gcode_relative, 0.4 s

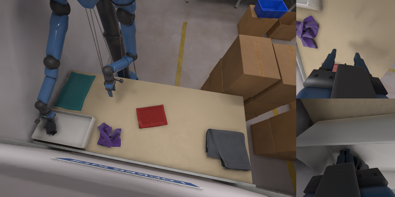R 711 -349 26, 31 -11 -95, -7 99 -13, 8. L 415 123 163, 26 0 -96, -96 0 -26, 58. Base. Camera 876 501 1186, -41 -7 -91, -18 98 0

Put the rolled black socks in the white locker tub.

T1 G91 G1 X0.1 Y-1.5 Z-0.1 A0.0 B0.0 C0.0 S31.9
